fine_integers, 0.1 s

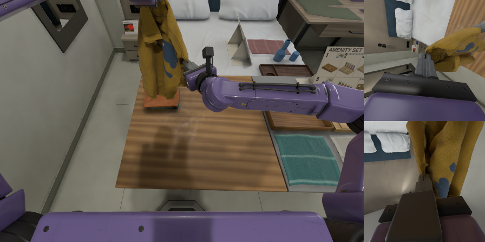R 592 -20 395, 89 39 -22, -42 90 -11, 3. L 604 69 596, 81 -8 -58, -58 4 -81, 3. Base. Head 0 57. Camera 120 0 755, 54 0 -84, 0 -100 0
59162,-2039,39461,-4714,17339,2131,260,60438,6892,59632,-15923,17354,-9096,251,0,0,0,-10,9994

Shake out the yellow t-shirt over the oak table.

58501,-3560,40199,-6130,17352,1352,317,59667,7419,58923,-15969,17545,-9297,294,-3,0,3,-21,9980
